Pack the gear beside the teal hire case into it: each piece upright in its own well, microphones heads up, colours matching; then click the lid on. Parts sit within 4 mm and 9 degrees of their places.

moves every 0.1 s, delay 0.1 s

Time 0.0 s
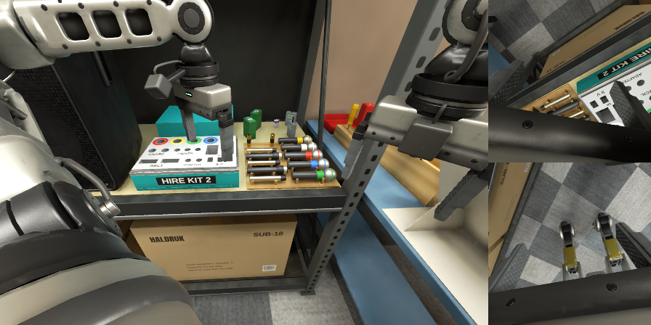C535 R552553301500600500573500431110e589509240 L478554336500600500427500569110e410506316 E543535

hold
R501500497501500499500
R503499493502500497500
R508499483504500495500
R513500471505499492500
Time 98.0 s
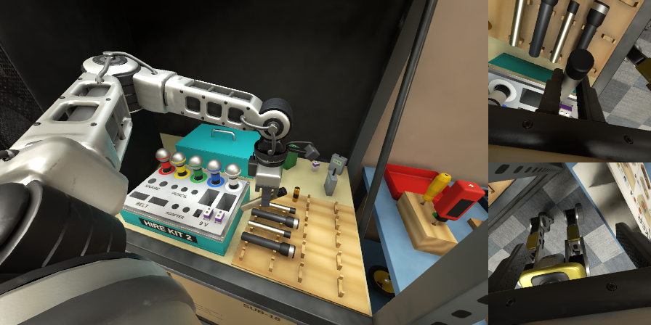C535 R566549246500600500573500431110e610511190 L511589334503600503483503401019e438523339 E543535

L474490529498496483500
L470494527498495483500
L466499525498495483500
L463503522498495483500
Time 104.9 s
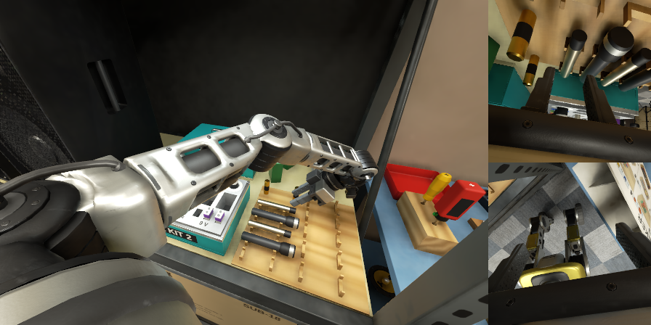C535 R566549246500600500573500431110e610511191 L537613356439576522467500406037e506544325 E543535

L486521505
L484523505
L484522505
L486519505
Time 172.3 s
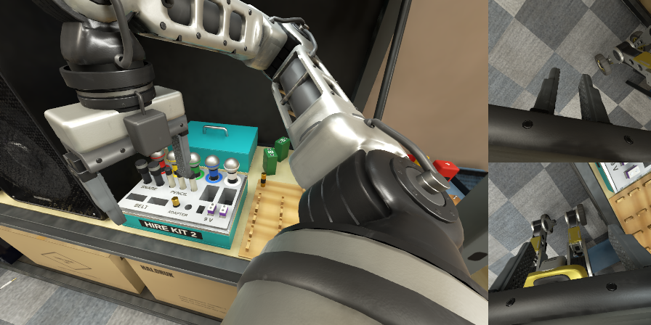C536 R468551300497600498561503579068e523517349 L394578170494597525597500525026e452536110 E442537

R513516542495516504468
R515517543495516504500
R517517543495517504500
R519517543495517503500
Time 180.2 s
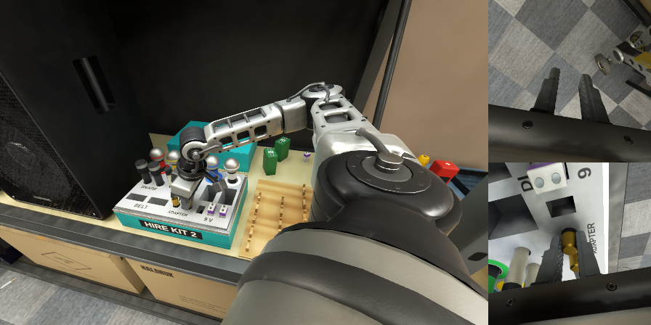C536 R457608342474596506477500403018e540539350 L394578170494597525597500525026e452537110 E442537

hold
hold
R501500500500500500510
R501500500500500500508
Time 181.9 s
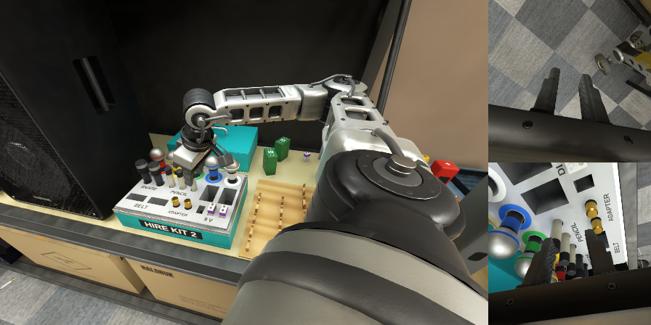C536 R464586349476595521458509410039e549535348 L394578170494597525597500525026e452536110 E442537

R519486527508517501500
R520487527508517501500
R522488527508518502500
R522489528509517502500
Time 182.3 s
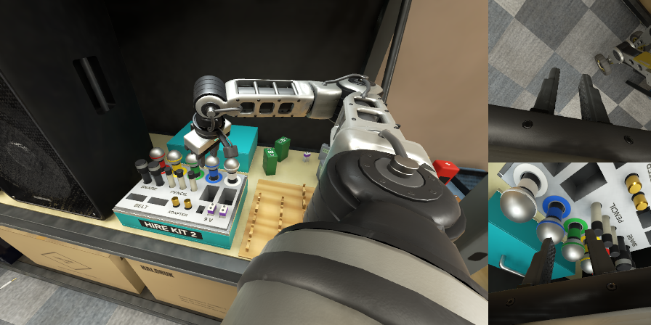C536 R473580361482591537436518425039e554535346 L394578170494597525597500525026e452537110 E442537

R523490528508517502500
R524492528508517502500
R525494528508517502500
R526495529508517502500
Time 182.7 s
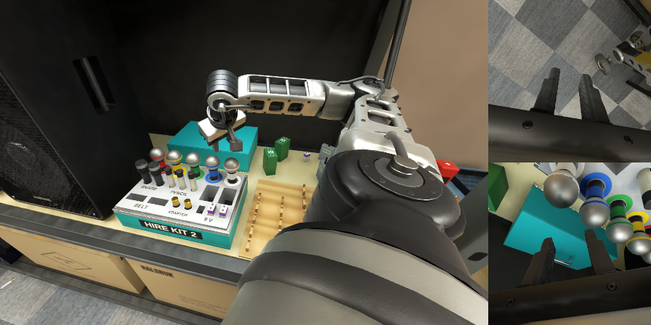C536 R484575375493584554416524451039e561535342 L394578170494597525597500525026e452537110 E442537

R527496529508517502500
R528498529507517503500
R529500529507517503500
R529502528507517503500e508504495
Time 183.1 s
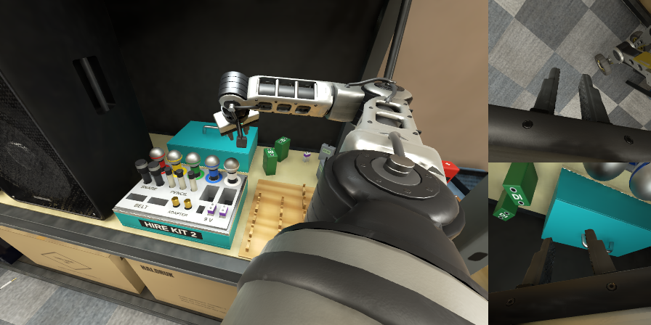C536 R495574386503578562407525474039e564535340 L394578170494597525597500525026e452537110 E442537

R531504528507518504500e508504495 Le500497499
R532505528506518504500e507503495 Le501495499
R533508527506517504500
R534511526506517503500
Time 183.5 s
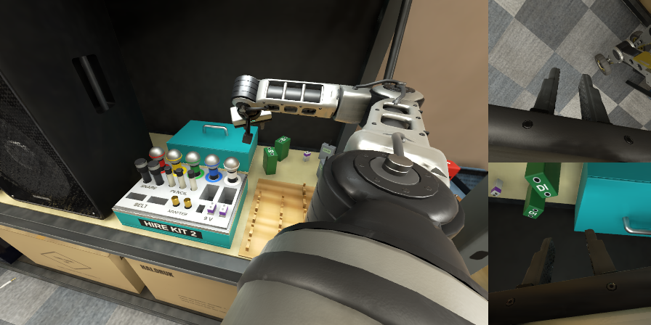C536 R509574399517572567402520503039e568536338 L394577170493597525597500525026e452535110 E442537

R535513526505518503500
R536515525505518504500
R537518524505518504500
R538520522504518504500
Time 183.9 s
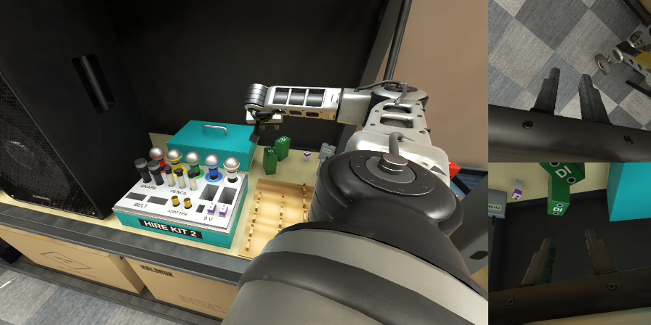C536 R527581412533568566407513534039e569536337 L394577170494597525597500525026e452535110 E442537

R538524520503517504500
R538526518503518504500
R539528515503518503500
R539530513502518503500
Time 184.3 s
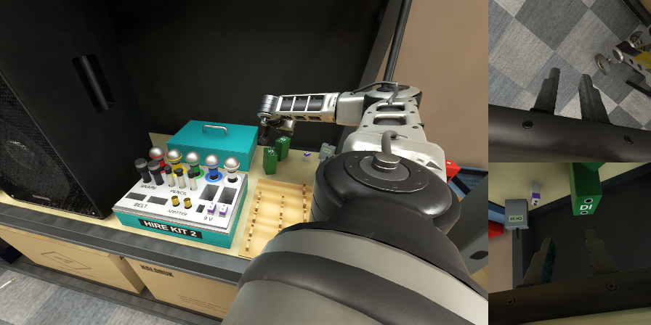C536 R544592421547567558420505559039e566536339 L394577170493597525597500525026e452535110 E442537

R538531509501518503500
R535530506501516503500
R527524503501512502500
R518516501501508501500e490500506
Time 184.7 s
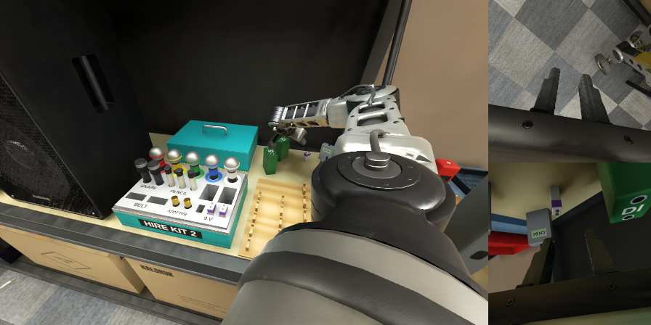C536 R559604424557568547436501576039e562537342 L394577170493597525597500525026e452535109 E442537

R508507500501504501500 Le500499499
R502502500
hold
hold
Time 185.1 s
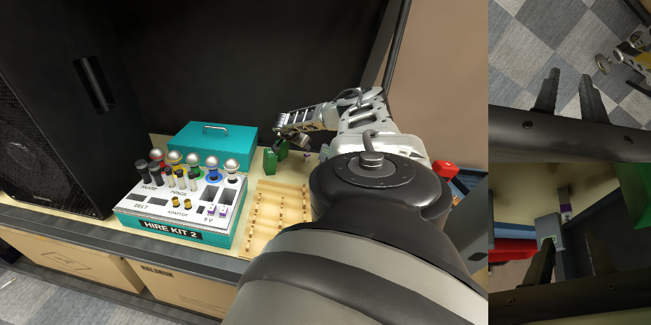C536 R564609424559568543442499581039e559539343 L394578170494597525597500525026e452536110 E442537

hold
hold
R503508501499500499500
R507516504499499499500
R511521507
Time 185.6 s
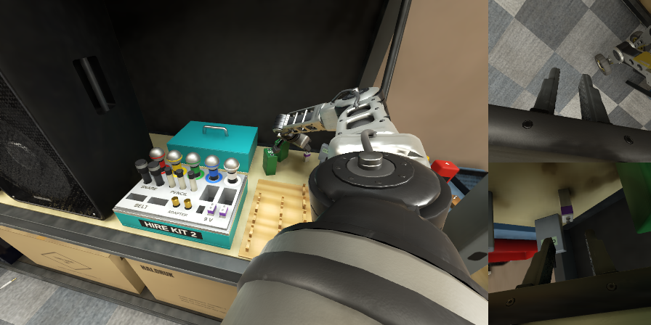C536 R565612425560568543441500581039e559539343 L394577170494597525597500525026e452536110 E442537

R513523508500499500500
R513522508
R511518508
R507512506
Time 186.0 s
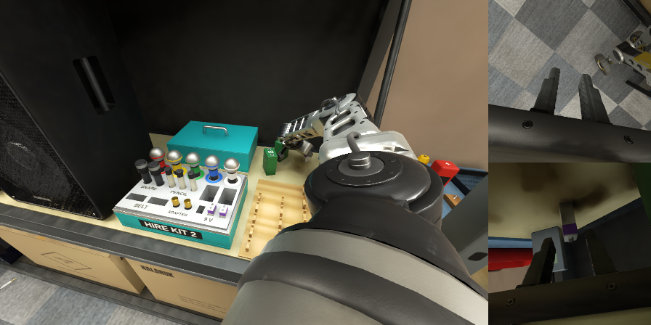C536 R571621428559568543440501580039e553543346 L394577170494597525597500525026e452536110 E442537

R504507503
hold
hold
R500500500500500500461
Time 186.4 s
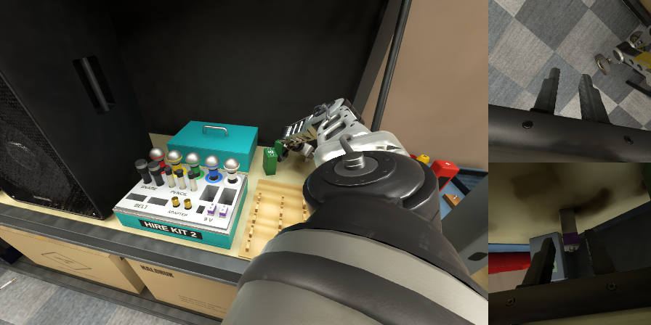C536 R572624430559568544440500580039e549546347 L394577170493597525597500525026e452536110 E442537

R500500500
hold
hold
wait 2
R500497500
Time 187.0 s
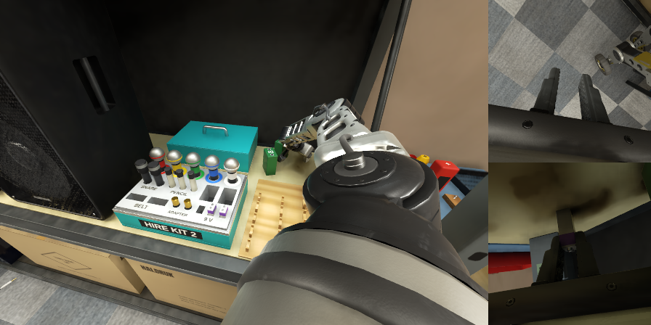C536 R572624430559568544440500580016e549546347 L394577170494597525597500525026e452536110 E442537

R499491500499500500500
R496479497496499497500
R492469492492498493500
R482466483489495490500
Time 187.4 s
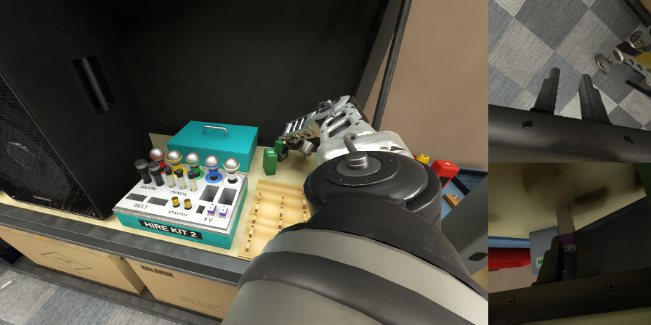C536 R571619429560568542440504580016e552544346 L394577170494597525597500525026e452535109 E442537

R472468476488493489500
R466472472488493489500
R464477469487493490500
R462481466487493491500
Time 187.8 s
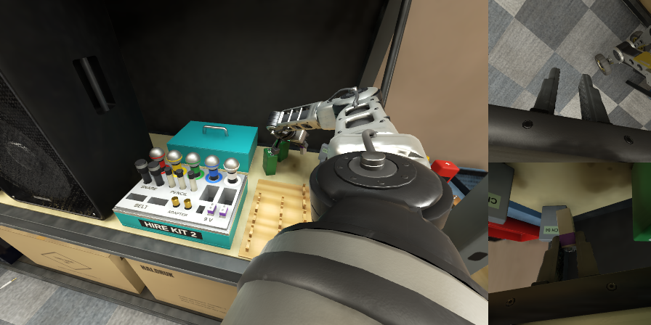C536 R558604418567565536434529570016e558538344 L394577170493597525597500525026e452536110 E442537

R461483465488493492500
R461485464489493494500
R461486464490493495500
R461487463491493497500
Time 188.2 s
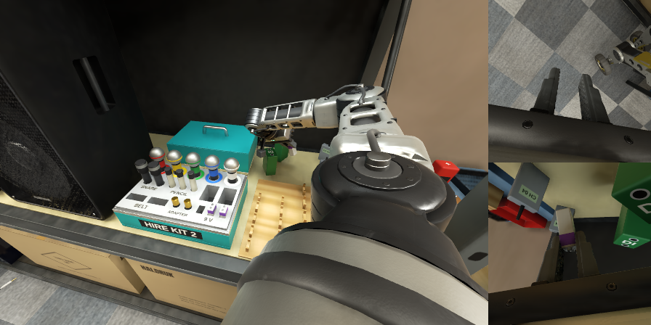C536 R541596402570564533431547555016e557538344 L394577170494597525597500525026e452535110 E442537

R463488464492494498500
R472491472495496499500
R481495480497497500500
R485496484497498501500
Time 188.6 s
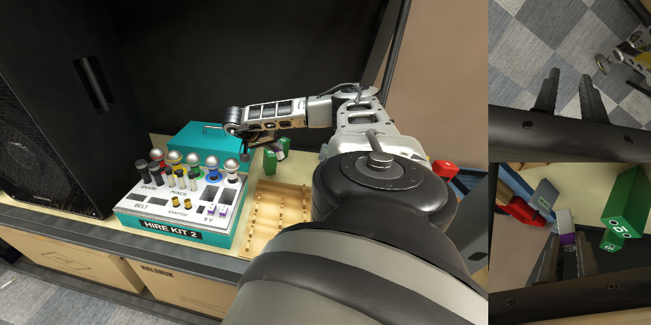C536 R528591390569565533428553545016e555538345 L394578170494597525597500525026e452535110 E442537

R485496485498498501500e495497503
R484496485498497501500
R482495482499497502500
R480493479499497503500
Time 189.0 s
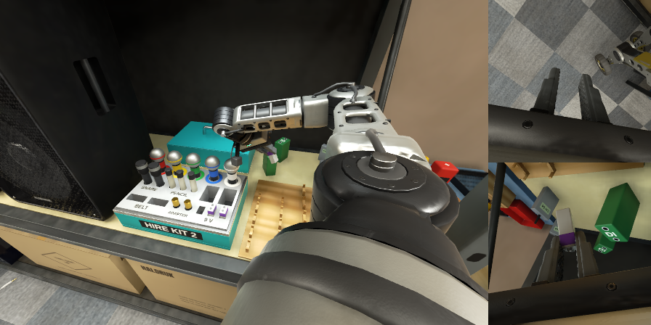C536 R520590382566567534425553540016e552537346 L394578170493597525597500525026e452535109 E442537

R479492478499497503500
R476491475500496503500e485481503
R470490468501495505500e483478504
R465489463503494508500e480482504
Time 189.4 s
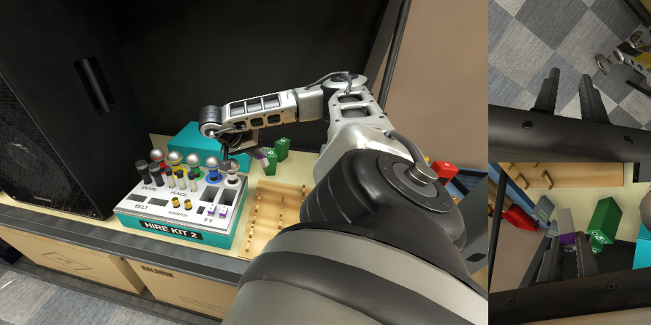C536 R510586371560570538420549535016e546529348 L394578169493597525597500525026e452536109 E442537

R464489461504494509500e477486504
R463493461505493510500e471486504
R461498462506493511500e463487503
R459505465508493513500e456489501
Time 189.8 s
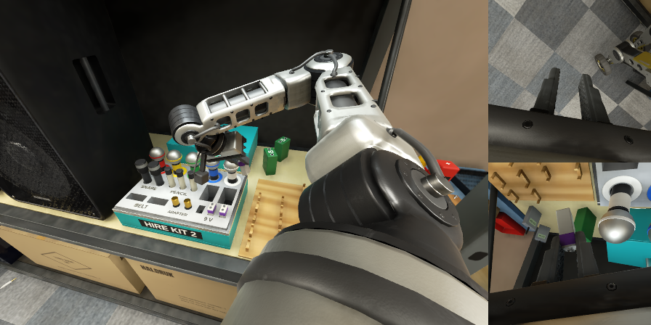C536 R496582356547574548412537530016e537523350 L394577170493597525597500525026e452535110 E442537

R457515469509493513500
R458524475509493513500
R461531483510494513500
R468531490510496512500
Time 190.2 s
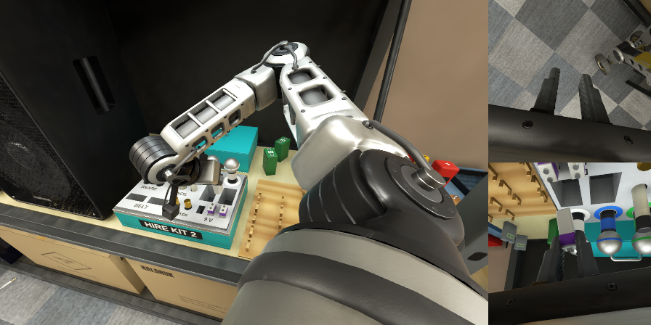C536 R478587343528573562404516525016e516521350 L394578170493597525597500525026e452535110 E442537

R478525495507499509500
R487516498504500505500
R494507499
R498501499500499501500
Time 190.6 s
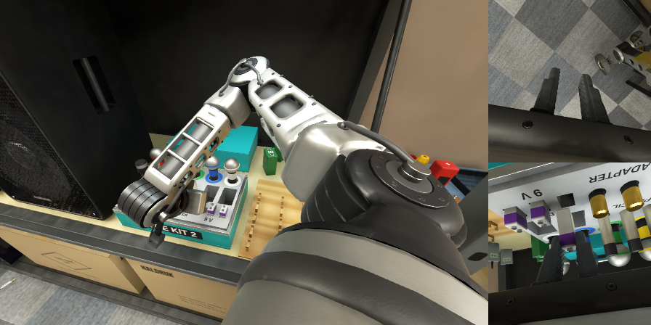C536 R468598340517568571403501523016e502527348 L394578170494597525597500525026e452535110 E442537

R500500500
hold
R500500500
R500501500
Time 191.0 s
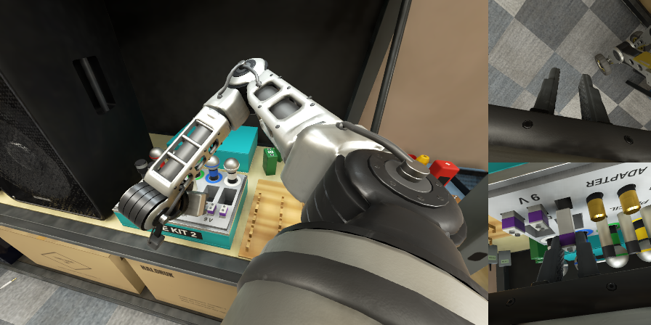C536 R467599340516568571402500522016e502527348 L394578170494597525597500525026e452535109 E442537

R499502500501501500500
R499505500
R500509499
R500512499e494505498
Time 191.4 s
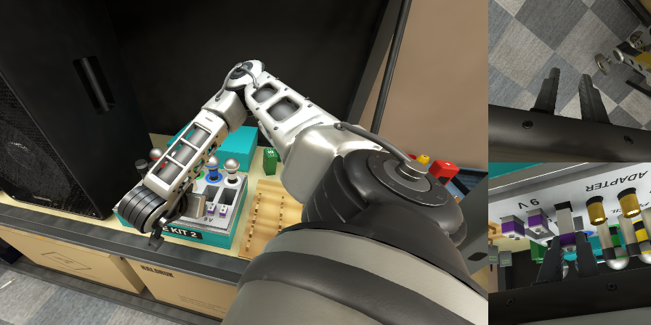C536 R467601340517568572403500523016e500529347 L394578170494597525597500525026e452536110 E442537

R500515500e492505497
R500516500
R500511500
R500506500
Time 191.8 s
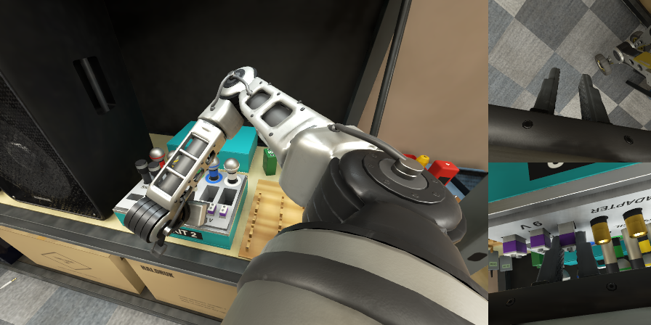C536 R467607340517568572403500523016e498531347 L394578170494597525597500525026e452535110 E442537

hold
hold
R500500500500500500510
R500500500500500500508
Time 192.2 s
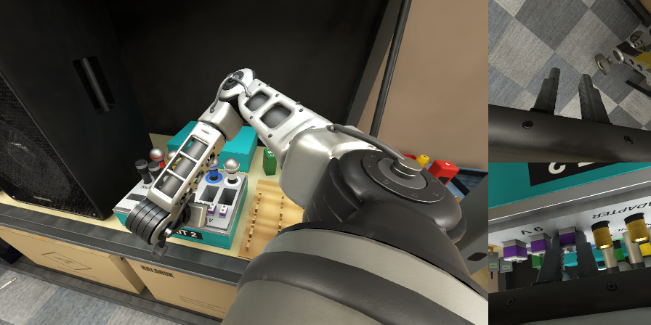C536 R467608340517568572403500523026e498532347 L394578170494597525597500525026e452535110 E442537

hold
R499496498
R499490495
R498479490
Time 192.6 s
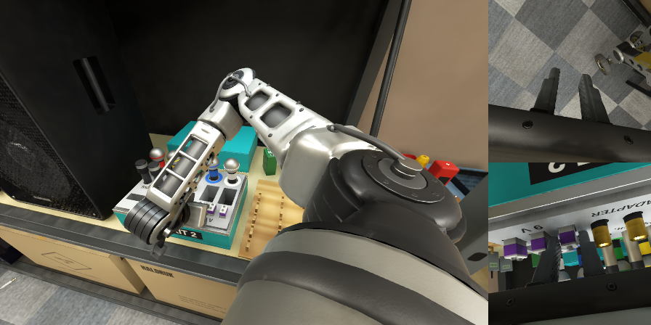C536 R467606339517568572403500523024e498531346 L394578170494597525597500525026e452535109 E442537

R497470486500500499540
R497460488500500499540
R498453493500500500540e505469496
R499449497500501500513e508453492
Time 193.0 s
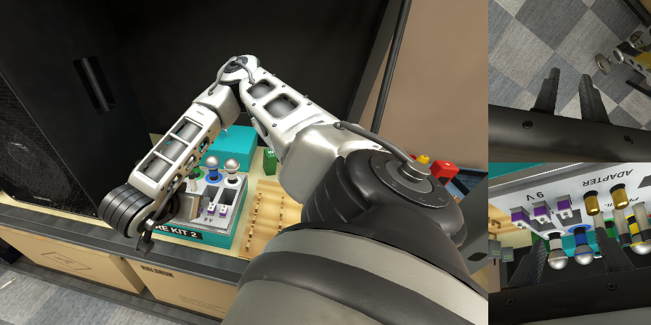C536 R465588334517568572403500523072e498521345 L394578170494597525597500525026e452535109 E442537

R499446499e511446487
R500447500e516450486
R501451500e518457485
R500461500e516469487
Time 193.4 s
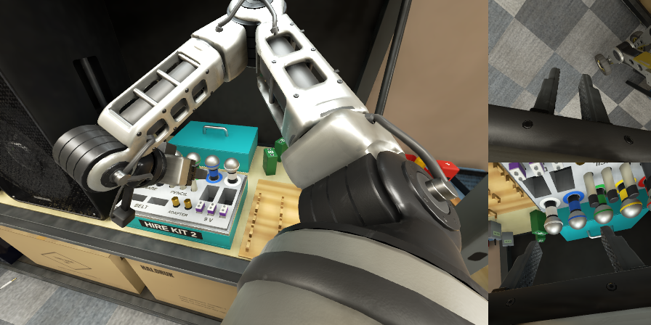C536 R465565334517568571403500523075e505500339 L394578170494597525597500525026e452535110 E442537

R500473500e511479490
R500486501e506488494
hold
R499500500
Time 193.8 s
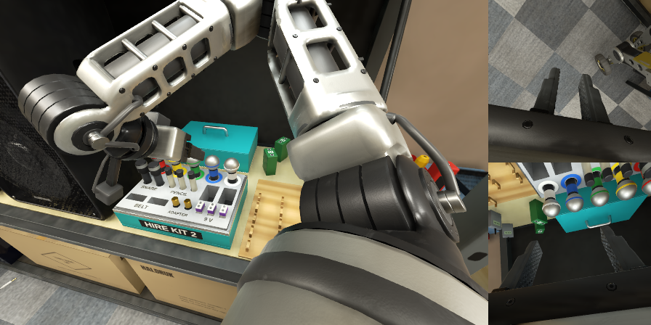C536 R465558334517568571403500523075e508494336 L394578170493597525597500525026e452536110 E442537

hold
R500500500
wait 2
R498501502499500501500
R495504506497500502500
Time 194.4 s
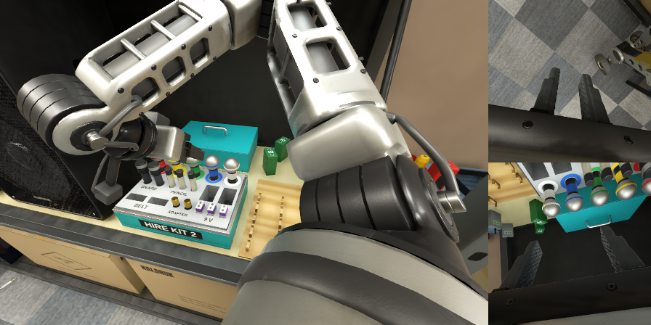C536 R465558334517568571403500523075e508494337 L394578170494597525597500525026e452536110 E442537

R492507511495501504500
R490509516493502505500e512516513
R489510522491502507500e516521515
R489512529490503508500e521523516
